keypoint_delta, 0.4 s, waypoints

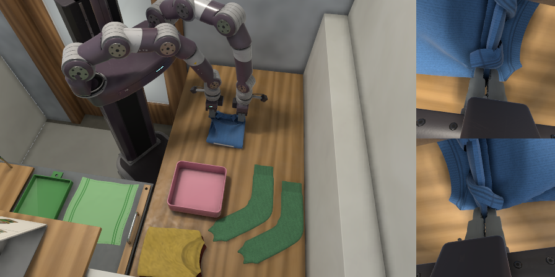R 12 1111 890, 1 100 0, -16 0 -99, 7. L 144 1112 867, 0 100 -1, 17 1 99, 8. Base. Camera 1957, -1 83 56, 100 1 0

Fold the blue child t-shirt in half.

R499502500500500496502500505 L500502500499500495501500504 B500500500
